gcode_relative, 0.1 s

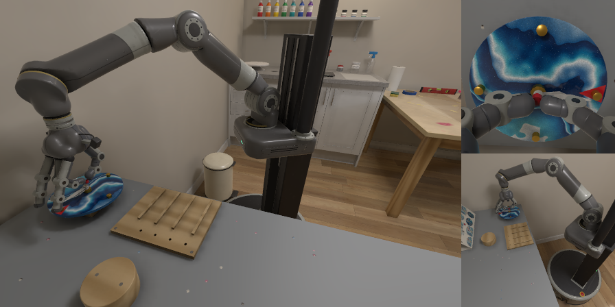R 692 248 92, -2 1 -100, 50 86 0, 5, tips 0 -16 158, 30 111 168, 0 12 160, -30 111 167. Base. Camera 387 836 486, -20 -84 -50, -98 22 1

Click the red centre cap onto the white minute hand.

G91 G1 X1.9 Y-1.0 Z-0.1 A0.0 B0.0 C0.0 S0.0
